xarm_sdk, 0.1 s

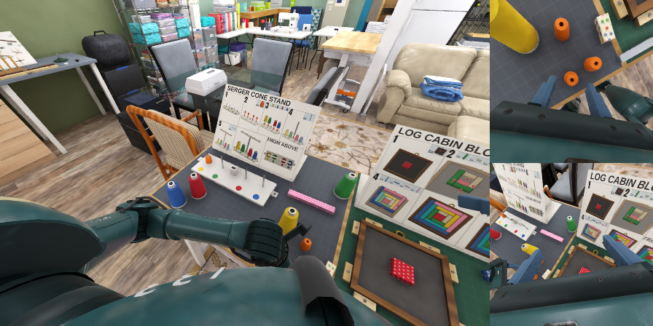R 396 -320 325, 69 32 -65, 43 -90 0, 110. L 290 -24 46, 19 -28 -94, -83 -56 0, 54. Base. Head 18 44. Camera 108 25 569, 69 22 -70, 30 -95 0
right.set_servo_cartesian([396.3, -320.2, 325.0, 179.6, -49.6, 25.6])
right.set_gripper_position(850)
left.set_servo_cartesian([289.6, -24.4, 45.9, -179.7, -19.8, -56.2])
left.set_gripper_position(418)
base.move(0.0, 0.0, 0.0)
head.move(17.6, 44.0)

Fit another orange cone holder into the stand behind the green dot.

right.set_servo_cartesian([396.4, -320.2, 325.0, 179.6, -49.6, 25.6])
left.set_servo_cartesian([292.0, -28.8, 24.9, -179.7, -19.9, -56.2])
